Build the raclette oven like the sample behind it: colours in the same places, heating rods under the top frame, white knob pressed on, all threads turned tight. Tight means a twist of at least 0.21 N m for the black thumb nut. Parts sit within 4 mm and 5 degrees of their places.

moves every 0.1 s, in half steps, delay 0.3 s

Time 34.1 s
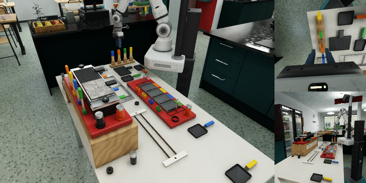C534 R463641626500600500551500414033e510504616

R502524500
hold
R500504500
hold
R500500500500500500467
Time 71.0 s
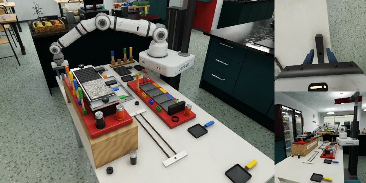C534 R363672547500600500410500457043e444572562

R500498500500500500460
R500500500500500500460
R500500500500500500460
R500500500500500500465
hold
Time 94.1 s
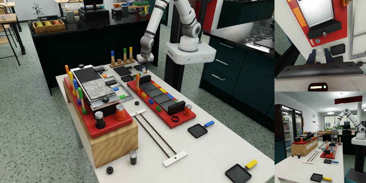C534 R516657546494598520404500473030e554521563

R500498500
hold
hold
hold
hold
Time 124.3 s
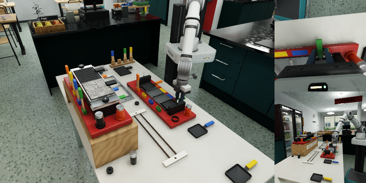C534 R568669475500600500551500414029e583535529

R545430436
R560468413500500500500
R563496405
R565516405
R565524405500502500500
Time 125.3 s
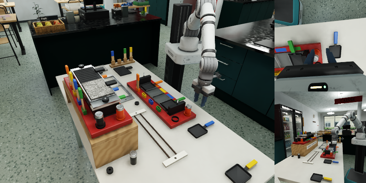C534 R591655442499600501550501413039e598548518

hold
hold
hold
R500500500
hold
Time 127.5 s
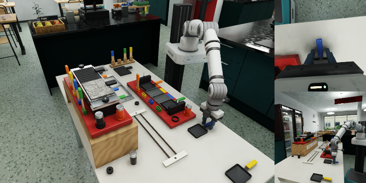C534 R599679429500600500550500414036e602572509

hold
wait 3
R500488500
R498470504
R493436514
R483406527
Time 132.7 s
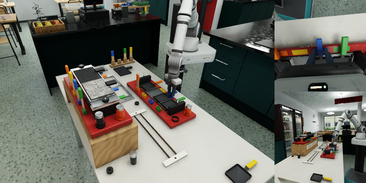C534 R558667492500600500551500414029e577527538

R453472600
R449486607
R449490609
R449490611
R449490611
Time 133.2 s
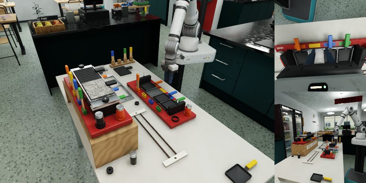C534 R550651509500600500551500414034e575514555

R449490609
R449490609
R447490609
R447490609
R449488609
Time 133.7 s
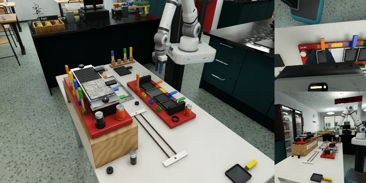C534 R537648537500600499551499414034e569508571

R449490609
R449490611
R447490611
R447490609
R447490609
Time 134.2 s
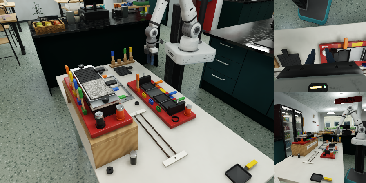C534 R524646565500600499551499414034e564505587

R447490609
R447488611
R447488611
R447490611
R447492609
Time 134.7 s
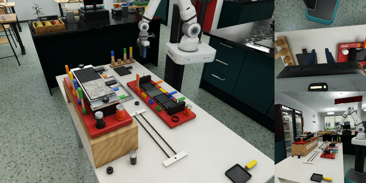C534 R511643592500600499551499414034e560506602

R445490609
R447490609
R447490611
R451490605
R464492576
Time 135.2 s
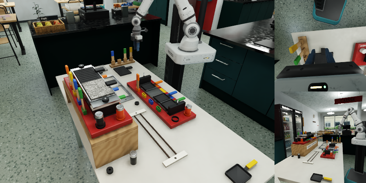C534 R498640620500600499551499414034e554509615

R480496543
R493498516
hold
hold
hold
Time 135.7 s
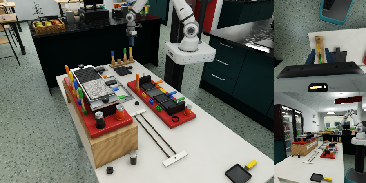C534 R489639639500600500551500414034e551512623

hold
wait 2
R494522496
R492546496
R492554496500498500500
R498544498
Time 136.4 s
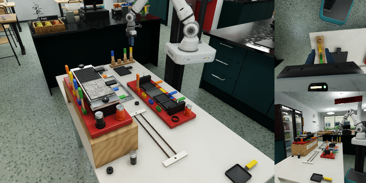C534 R489639640500600500551500414034e550513623

R502530500
R502520500
hold
hold
hold
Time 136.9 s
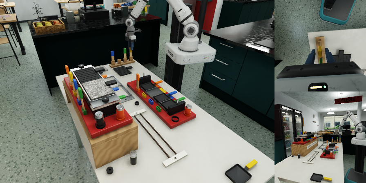C534 R488650639500600500552500415034e543518624

R500500500500500500466
hold
hold
hold
hold
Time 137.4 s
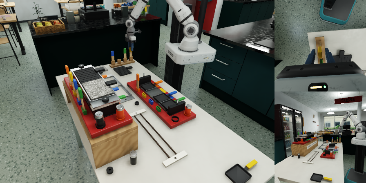C534 R488651639500600500552500415033e543518624

hold
hold
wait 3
R500472500
R500444500
R500428500
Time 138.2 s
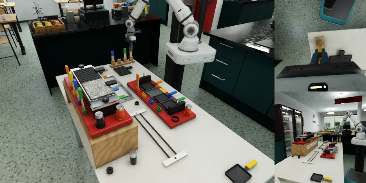C534 R488651639500600500552500415011e543518624

R504432494500502500500
R512438467500510498500
R527446435500520498500
R537462406500528500500
R543478394500534500500
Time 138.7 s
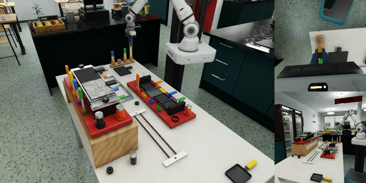C534 R488637638500600500551500414011e553511621

R543488388498536500500
R540488386498536500500
R538488386498534500500
R534488384498534500500
R532490384498536498500
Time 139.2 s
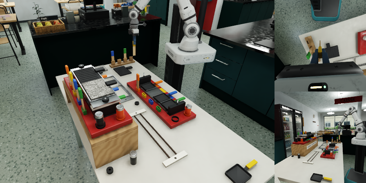C534 R498629614500600500526500403011e564503608

R530488382498536498500
R528488382498536500500
R524488381500536500500
R522488381500536500500
R520488379498536498500
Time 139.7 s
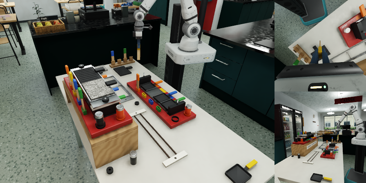C534 R507626584500600500495500400011e571501598

R518488379498536500500
R514488379498536500500
R512488379498536500500
R510492379498536500500
R506498380498536500500
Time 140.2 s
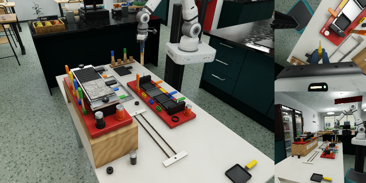C534 R513623554499600501464501407011e573502587

R504508378498534500500
R502522380498534500500
R500534384500534500500
R499544388500534500500
R495550390498532500500
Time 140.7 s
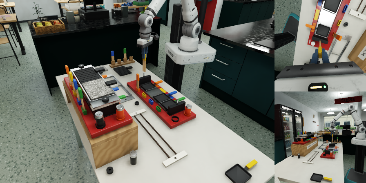C534 R515622524499600500437500423011e569508571

R493552392498530500500
R493548400498528500500
R495532434498520500500
hold
R500500500
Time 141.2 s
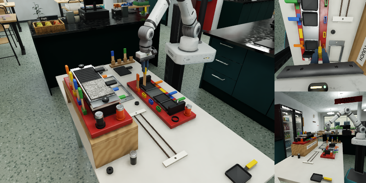C534 R514634495500600501417500444011e562523552

hold
hold
hold
hold
hold
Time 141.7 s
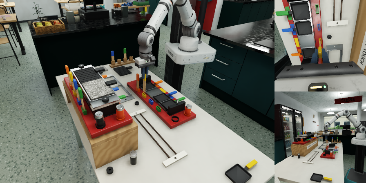C534 R514637490500600500414500449011e561525550

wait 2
R500504500
R500508500
R500512500
R500512500
R500512500
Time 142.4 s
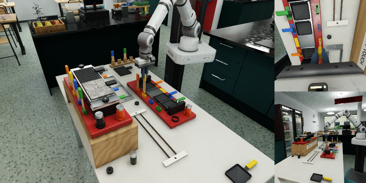C534 R514637490500600500414500449011e561525550

R500512500
R502512500
R502512500
R500512500
R500512502
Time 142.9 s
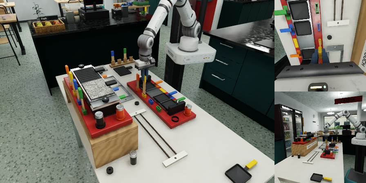C534 R514641489500600500414500449011e560527548

R500512502
R500510500
R500510500
R500512500
R500512500
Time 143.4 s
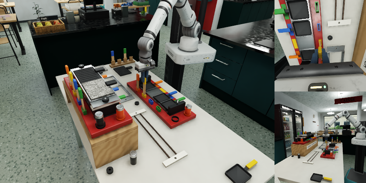C534 R514644490500600500414500449011e559528548

R500512500
R500510500
R500508500
hold
hold
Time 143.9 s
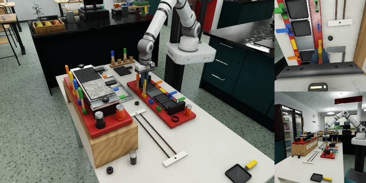C534 R514647489500600500414500449011e558529547

R500500500
hold
hold
hold
R500500500500500500513
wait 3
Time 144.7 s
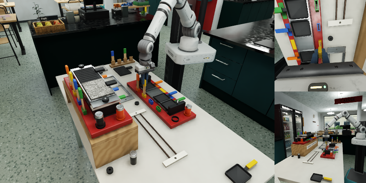C534 R514647489500600500414500449011e559529547

hold
hold
hold
hold
hold
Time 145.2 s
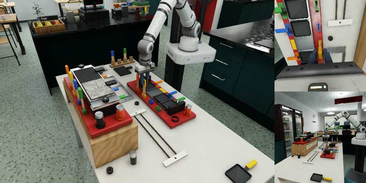C534 R514647489500600500414500449024e558529547

hold
hold
hold
hold
hold
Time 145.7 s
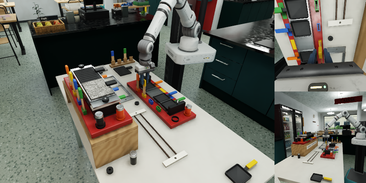C534 R514647489500600500414500449024e559529547

hold
hold
hold
hold
hold
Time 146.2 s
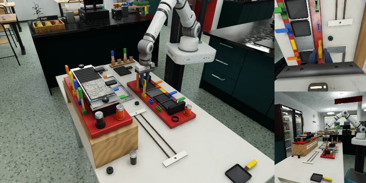C534 R514647489500600500414500449024e559529547

R500488500
R500472502
R500434502
R500406508500496500500
R504414532500480500500
R507448562502462500500
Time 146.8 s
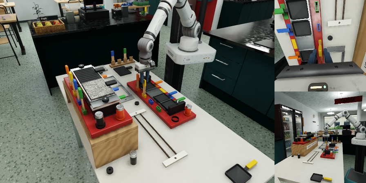C534 R514641490500600500414500449024e560527549

R508488590502446500500
R509512604500438500500
R511526610500432498500
R511526610500432500500
R509526612502432500500
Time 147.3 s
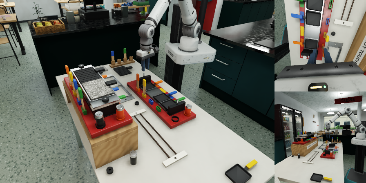C534 R516630506499600500437500422024e565515561

R511526612502432500500
R511526612500432500500
R511526610500432500500
R511524612502430500500
R509524612502430500500
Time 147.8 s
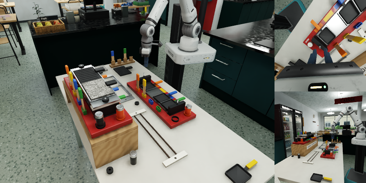C534 R519637535500600499492499400024e566508574

R509526612502432500500
R511526612502432500500
R511526610500430500500
R511524604500434500500
R508518578502452502500
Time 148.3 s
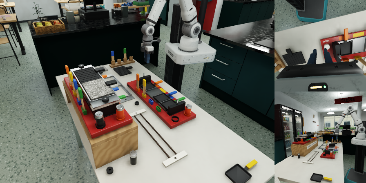C534 R521644563500600500550500414024e564506586

R504510544502472502500
R501504516502488500500
hold
hold
hold
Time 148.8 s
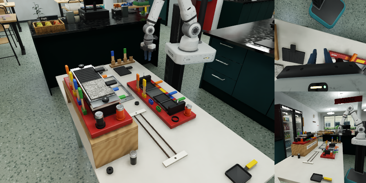C534 R523648580500600500578500437024e562505593

B500500501
B500500510
B500500523
B500500535
R502500498 B500500534
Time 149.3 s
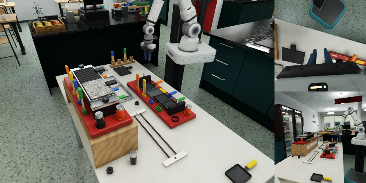C534 R523648580500600500578500438024e562505593

hold
R500500500 B504500513
B509500505
R500500498 B515499501
B520499497
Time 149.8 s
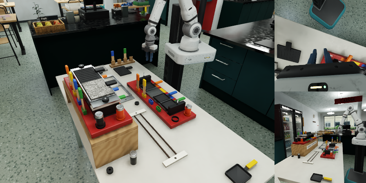C534 R526647575500600500582500442024e564505590

B526499494
B531499490
B536499486
B540499482
B544499481
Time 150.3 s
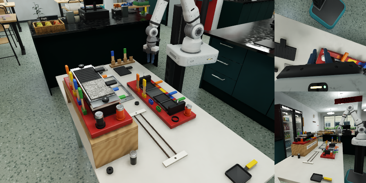C534 R529647564500600500581500442024e567505579

B548499480
R500500500 B552499479
B554499478
B557499477
B559498476
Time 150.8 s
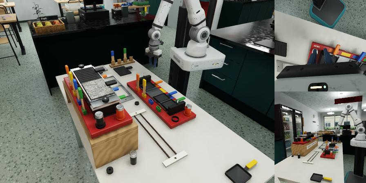C534 R532647545500600500579500438024e571505558

B561498475
B561498476
B562498475
B562498475
B562498476
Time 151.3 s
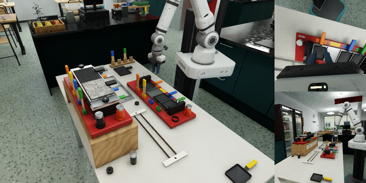C534 R535647521500600500575500433024e574505531

B561498477
B559498478
B557498479
B554498480
B552498482
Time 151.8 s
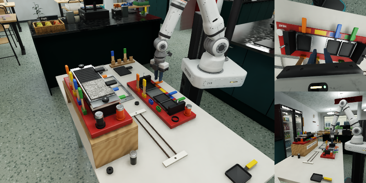C534 R536647495500600500570500428024e576505503

B548498483
B544498485
B540498487
B537497490
B532498493
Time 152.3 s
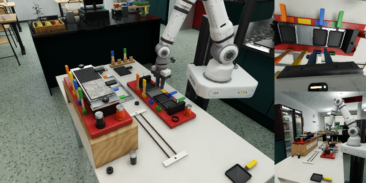C534 R536647475500600500565500424024e577505480

B527498497
B521498499
B516498500
B511498501
hold
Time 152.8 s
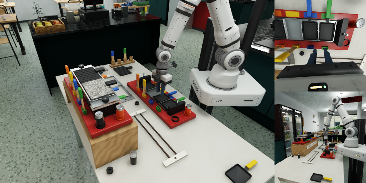C534 R536647462500600500562500422024e576505466

hold
hold
hold
hold
B500500500
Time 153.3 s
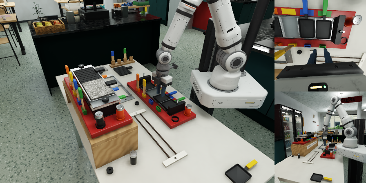C534 R536647460500600500562500422024e576505463

hold
hold
hold
R512506453502502498515
R526510409
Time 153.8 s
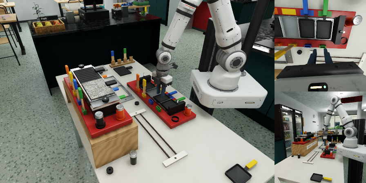C534 R536647460500600500562500422024e576505464

R536514382504502496500
R538514384504504496500
R543514388502504496500
R547514390502504496500
R555516391502504494500
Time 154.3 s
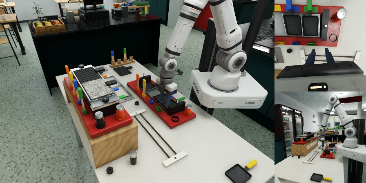C534 R542650439503600503561501420039e576507451

R559516395502504494500
R565516399502504496500
R571514400502504496500
R577514404502504494500
R582516410500504494500
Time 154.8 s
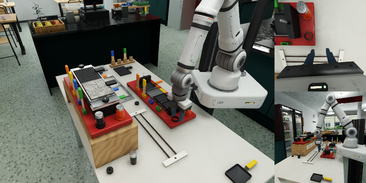C534 R556654412506600506558501418039e580510433

R588516418500504494500
R592516421502504494500
R597514427502504494500
R601514431502504494500
R605514437502504494500
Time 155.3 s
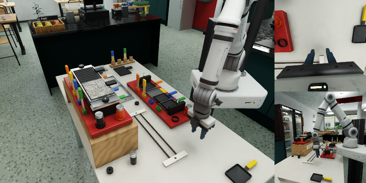C534 R577658390510599508555501417039e590514417

R609514443502504494500
R612514448502504494500
R612514454502504494500
R614514458502504494500
R608512463502504494500
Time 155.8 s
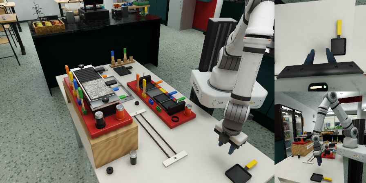C534 R604662375515598510552501415039e605518404

R571506476
R528502491
hold
hold
hold
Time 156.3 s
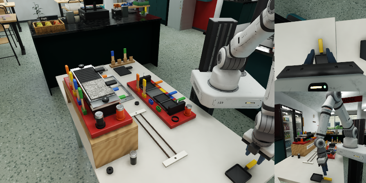C534 R625664368518598511550501414039e617522398

hold
hold
R498532496
R496562494498498500500
R496564494
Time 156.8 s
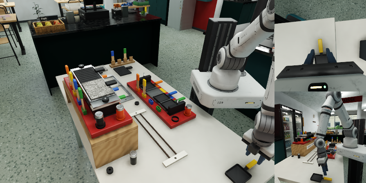C534 R625664368518598511550500414039e616522398

R498540496
R500524502
R500520502
R500514498
hold
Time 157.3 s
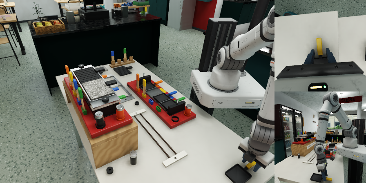C534 R624676367518598510551500414039e615530390

hold
R500498502500500500461
hold
hold
R500500500
hold
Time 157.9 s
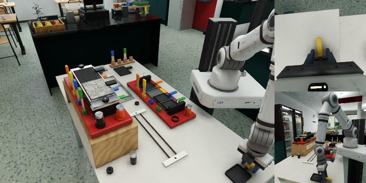C534 R624678367518598510551499414039e615532389

hold
hold
hold
hold
hold
